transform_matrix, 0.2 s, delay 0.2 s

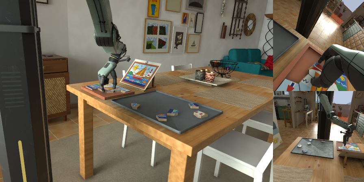R 272 500 37, 14 6 -99, -93 -33 -15, 37, tips 19 17 149, 19 95 150, 8 52 88, -13 49 78. Base. Camera -23 -691 371, 36 89 -27, 93 -36 5
matrix: 0.331 -0.933 0.140 0.272 -0.944 -0.326 0.055 0.500 -0.006 -0.151 -0.989 0.037; gripper: 0.037; thumb: 0.019 0.017 0.149; index: 0.019 0.095 0.150; middle: 0.008 0.052 0.088; ring: -0.013 0.049 0.078
base: 0.000 0.000 0.000

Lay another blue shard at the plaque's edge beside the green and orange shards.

matrix: 0.177 -0.974 0.138 0.299 -0.984 -0.175 0.031 0.477 -0.006 -0.141 -0.990 0.059; gripper: 0.041; thumb: 0.019 0.014 0.149; index: 0.019 0.098 0.150; middle: 0.008 0.052 0.089; ring: -0.013 0.049 0.079
